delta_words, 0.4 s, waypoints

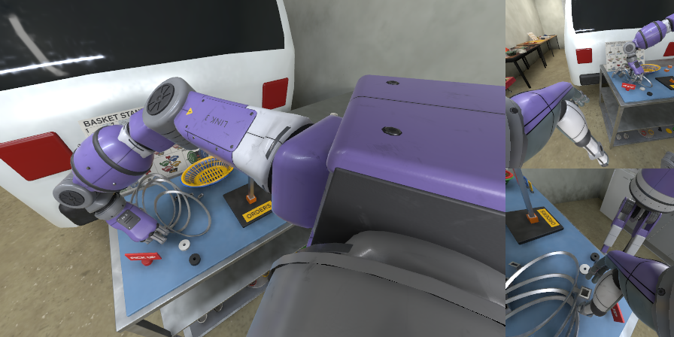R -289 517 288, -9 95 32, 82 25 -52, 48, tips 15 15 125, 24 78 126, 6 78 125, -10 40 66. L -386 339 -250, 37 87 33, 66 0 -75, 96, tips 15 12 123, 21 -106 124, 4 -106 125, -13 -107 122. Base. Head -62 44. Camera 1386, 0 69 72, 100 0 0

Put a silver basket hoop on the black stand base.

R left 4 down 33 away 1 open 1t500500500i500500500m500500500r500500500 L right 0 B500500500
